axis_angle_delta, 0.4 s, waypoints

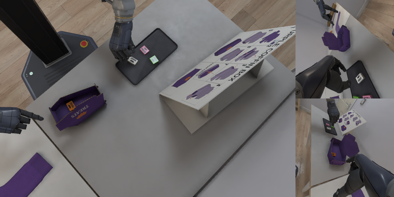R 413 -142 103, 5 8 -100, 51 85 9, 71, tips 15 -12 123, 15 105 124, 6 43 74, -10 40 66, -22 39 59. L 392 274 76, 42 18 -89, -38 92 1, 17, tips 15 -25 125, 15 -69 125, 6 -43 74, -10 -41 66, -21 -39 60. Base. Camera 758 126 916, -22 14 -97, 54 84 0

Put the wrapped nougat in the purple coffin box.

right position: 0.1 0.0 0.0; gripper: 7.1; thumb: 0.0 0.0 0.0; index: 0.1 0.0 0.0; middle: 0.0 0.0 0.0; ring: 0.0 -0.1 -0.1; little: 0.0 0.0 0.0
left position: -0.2 1.3 -2.9; rotation: 0.14 -0.75 0.65 3.7; gripper: 1.7; thumb: 0.0 0.0 0.0; index: 0.0 0.0 0.0; middle: 0.0 0.0 0.0; ring: 0.0 0.0 0.0; little: 0.0 0.0 0.0
base: 0.0 0.0 0.0
